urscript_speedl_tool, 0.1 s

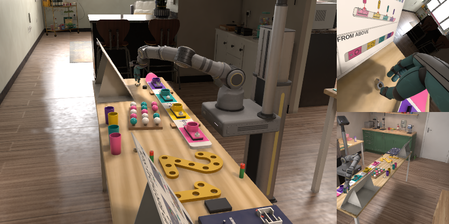R -171 549 1918, 0 100 2, -36 -2 93, 23, tips 13 21 105, 18 57 106, 3 57 106. Base. Camera 589, 1 36 93, 100 -2 0

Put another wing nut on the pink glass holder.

speedl(in_tool([0.004, 0.002, 0.045, 0.00, 0.00, 0.00]), a=5)
rq_move(181)
set_thumb([0.000, 0.000, 0.000])
set_index([0.000, 0.000, 0.000])
set_middle([0.000, 0.000, 0.000])
set_base([0.000, 0.000, 0.00])
